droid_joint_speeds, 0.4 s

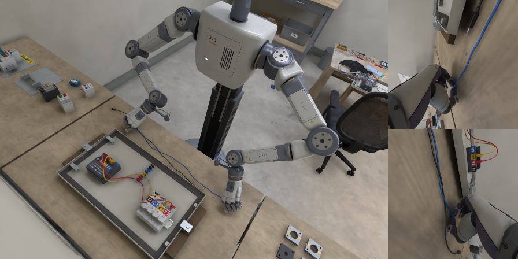R joints 20 46 -67 117 -15 -87 46, 434 -263 2, 12 -60 -79, 98 19 0, 0, tips 18 36 106, 19 56 107, 7 44 71, -10 40 63, -21 39 57. L joints 65 59 -117 111 4 -78 76, 456 390 2, 1 62 -79, -100 2 0, 0, tips 17 -36 106, 19 -56 108, 7 -44 70, -10 -40 62, -21 -39 56. Torso joints 806. Base. Camera 938 361 942, -58 -29 -76, -58 80 14

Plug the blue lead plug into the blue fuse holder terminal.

[0.00, 0.00, 0.00, 0.00, 0.00, 0.00, 0.00, 1.00, 0.000, 0.002, -0.002, 0.000, -0.002, -0.001, 0.000, 0.000, -0.009, 0.000, 0.000, -0.009, -0.001, 0.000, -0.006, 0.00, 0.00, 0.00, 0.00, 0.00, 0.00, 0.00, 1.00, 0.000, -0.005, 0.000, 0.001, 0.002, -0.003, 0.000, 0.000, -0.008, 0.000, -0.002, -0.009, -0.001, -0.001, -0.006, 0.000, 0.000, 0.000, 0.000]
